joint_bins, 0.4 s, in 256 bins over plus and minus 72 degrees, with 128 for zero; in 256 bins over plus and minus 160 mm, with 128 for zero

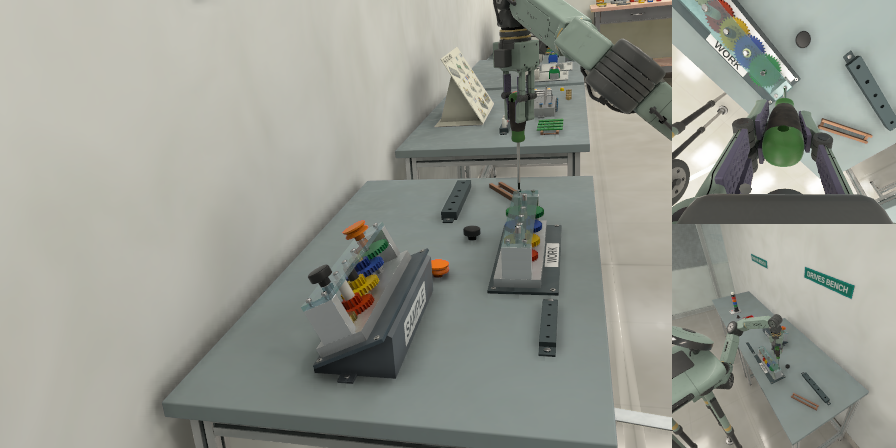R joints -38 122 60 98 52 110 72, 587 -153 275, 1 0 -100, 53 -85 0, 33. Torso joints 604. Base. Camera 915 1337 568, 5 -95 -32, -99 -2 -11

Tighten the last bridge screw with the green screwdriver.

128 129 127 129 127 128 40 1 127 128 128 128
